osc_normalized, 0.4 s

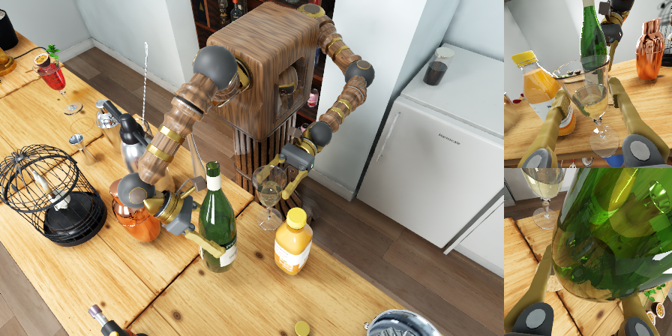R 363 -588 1150, 61 38 -70, 69 -68 23, 90. L 381 -403 1156, 3 -100 -3, -100 -3 0, 65. Camera 665 -781 1828, -42 45 -79, 76 65 -4

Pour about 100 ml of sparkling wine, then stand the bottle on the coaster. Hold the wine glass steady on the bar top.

[-0.114, 0.039, -0.058, 0.216, 0.128, 0.061, -0.19, 0.000, 0.000, 0.000, 0.000, 0.000, 0.000, -0.28]
